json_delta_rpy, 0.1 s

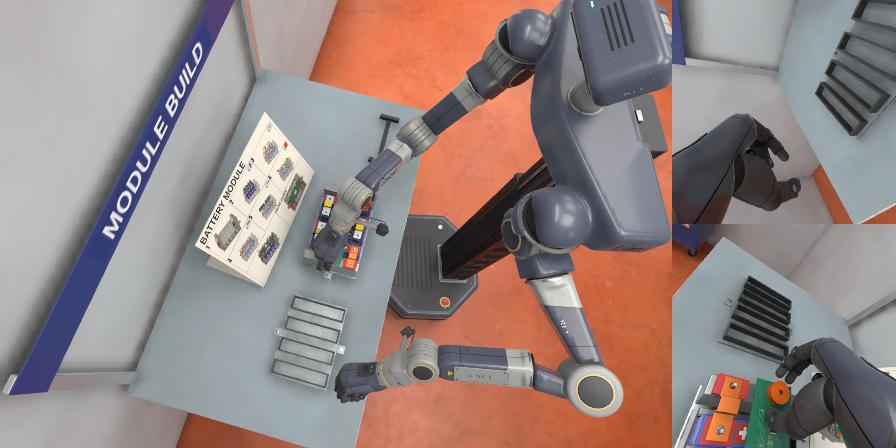R 472 185 132, 0 -1 -100, 50 86 -1, 38, tips 15 20 125, 24 73 125, 6 73 126, -10 40 66, -21 39 59. L 422 538 193, 15 58 -80, -97 26 0, 13, tips 16 -27 125, 15 -66 125, 6 -43 74, -10 -40 66, -21 -39 60. Base. Camera 510 481 1244, -4 -33 -94, -100 -3 5

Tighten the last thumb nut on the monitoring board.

{"right": {"rotation": {"roll": 0.1, "pitch": 0.0, "yaw": 4.7}}, "left": {"grip": 0.14}}
